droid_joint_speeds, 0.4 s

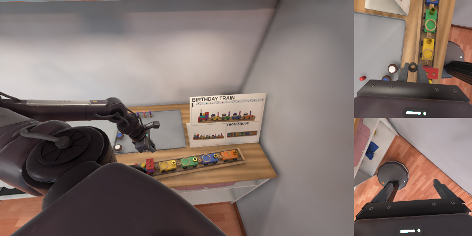R joints 27 121 -29 144 -68 17 133, 263 -360 273, 0 0 -100, 0 -100 0, 110. L joints 82 115 -112 132 -48 -9 61, 277 369 129, 25 -19 -95, -62 -78 -1, 22. Torso joints 770. Base. Head 42 48. Camera 110 54 720, 49 45 -74, 67 -74 0

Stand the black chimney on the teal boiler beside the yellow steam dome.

[-0.01, -0.01, 0.02, -0.01, -0.01, 0.00, 0.01, 0.00, -0.27, 0.73, -0.18, 0.26, 0.25, 0.05, -0.63, 0.99, -0.001, 0.000, 0.000, 0.000, 0.00, 0.00]
